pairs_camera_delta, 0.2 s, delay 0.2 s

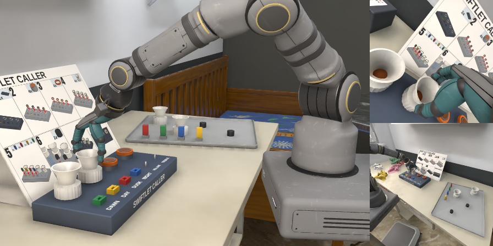R -212 73 910, 1 98 21, -86 -11 51, 47, tips 14 10 105, 21 70 105, 6 68 105. Base. Camera 395, 1 -97 -24

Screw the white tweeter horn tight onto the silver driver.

position x=-3 y=-7 z=-3 rotation rx=+1.3 ry=+54.0 rz=+13.9 grip=-12 thumb thumb_x=-1 thumb_y=+2 thumb_z=+0 index index_x=-1 index_y=-2 index_z=+0 middle middle_x=+0 middle_y=-2 middle_z=+0
